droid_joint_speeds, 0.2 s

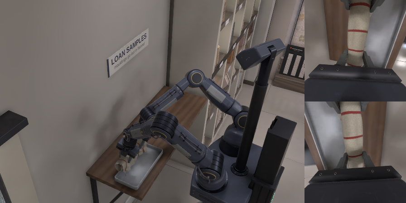R joints -25 64 22 76 -53 51 -27, 520 142 99, 25 11 -96, 96 10 26, 45. L joints 17 31 11 105 -39 32 -64, 508 265 100, 26 -6 -96, -96 -10 -25, 45. Torso joints 522. Base. Camera -262 1201 1373, 44 -67 -60, -83 -56 2

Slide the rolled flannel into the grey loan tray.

[0.00, 0.00, 0.00, -0.02, 0.01, 0.03, -0.02, 0.68, -0.01, 0.00, -0.01, 0.02, -0.01, -0.01, 0.02, 0.68, 0.000, 0.000, 0.000, 0.00]
